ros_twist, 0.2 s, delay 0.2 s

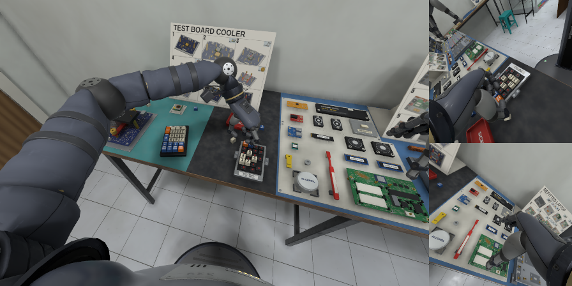R 401 -370 1038, 1 0 -100, 99 -17 1, 96, tips 15 -12 123, 21 106 124, 4 106 125, -13 107 122, -28 104 102. L 483 -21 910, -10 5 -99, 45 89 0, 17, tips 17 -24 107, 17 -69 107, 6 -44 74, -9 -40 66, -21 -39 59. Base. Camera 125 11 1336, 61 10 -78, 16 -99 0

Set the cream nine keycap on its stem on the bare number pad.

right_twist: {linear: {x: 0.000, y: 0.000, z: 0.000}, angular: {x: 0.00, y: 0.00, z: 0.00}}
right_gripper: {position: 0.096}
right_thumb: {thumb_x: 0.000, thumb_y: 0.000, thumb_z: 0.000}
right_index: {index_x: 0.000, index_y: 0.000, index_z: 0.000}
right_middle: {middle_x: 0.000, middle_y: 0.000, middle_z: 0.000}
right_ring: {ring_x: 0.000, ring_y: 0.000, ring_z: 0.000}
right_little: {little_x: 0.000, little_y: 0.000, little_z: 0.000}
left_twist: {linear: {x: 0.067, y: 0.047, z: -0.025}, angular: {x: 0.01, y: 0.14, z: 1.49}}
left_gripper: {position: 0.017}
left_thumb: {thumb_x: 0.000, thumb_y: 0.000, thumb_z: 0.000}
left_index: {index_x: 0.000, index_y: 0.000, index_z: 0.000}
left_middle: {middle_x: 0.000, middle_y: 0.000, middle_z: 0.000}
left_ring: {ring_x: 0.000, ring_y: 0.000, ring_z: 0.000}
left_little: {little_x: 0.000, little_y: 0.000, little_z: 0.000}
cmd_vel: {linear: {x: 0.000, y: 0.000}, angular: {z: 0.00}}
